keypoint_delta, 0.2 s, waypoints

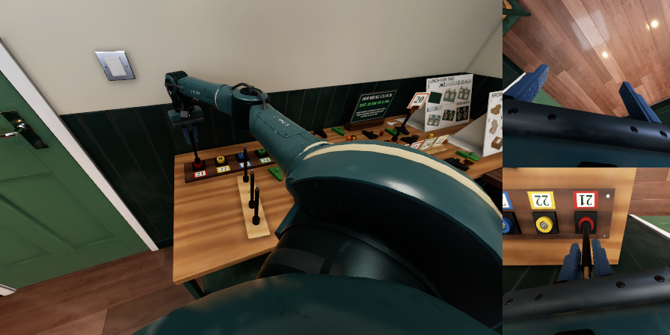R -234 350 587, -1 100 -1, -85 -1 -52, 19. L -473 282 -277, -1 100 0, -50 0 -86, 110. Base. Head -53 40. Camera 502, 0 64 77, 100 0 0

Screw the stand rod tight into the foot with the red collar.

R501500500495500505502499496 L500500500
